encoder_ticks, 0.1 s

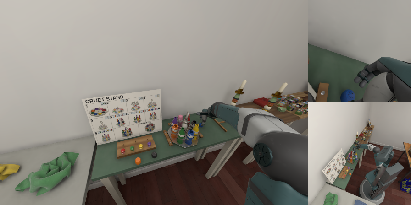R joints -13 23 95 24 4, 658 156 48, 2 5 -100, 98 17 3, 40, tips 15 19 125, 24 74 126, 6 74 125. Torso joints 399. Base. Camera 19 214 571, 74 38 -55, 46 -89 0
1900,2304,3128,2317,2093,40,15,19,125,24,74,126,6,74,125,399,0,0,2048

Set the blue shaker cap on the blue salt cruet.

1900,2311,3134,2304,2092,40,15,19,125,24,74,126,6,74,126,399,0,0,2048
